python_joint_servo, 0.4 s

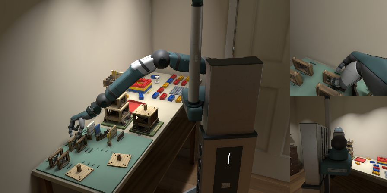R joints -95 66 64 2 45, -47 783 82, -45 28 -85, 49 87 3, 13, tips 15 27 125, 15 66 126, 7 43 74. Torso joints 676. Base. Camera -1378 461 931, 90 -3 -44, -5 -100 -3
arm.servo_j([-1.662, 1.151, 1.109, 0.031, 0.788])
arm.gripper.move(0.013)
arm.move_thumb(0.015, 0.027, 0.125)
arm.move_index(0.015, 0.066, 0.126)
arm.move_middle(0.007, 0.043, 0.074)
torso.move(0.676)
base.move(0.000, 0.000, 0.000)

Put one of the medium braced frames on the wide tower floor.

arm.servo_j([-1.662, 1.175, 1.094, 0.028, 0.791])
arm.move_middle(0.006, 0.043, 0.075)
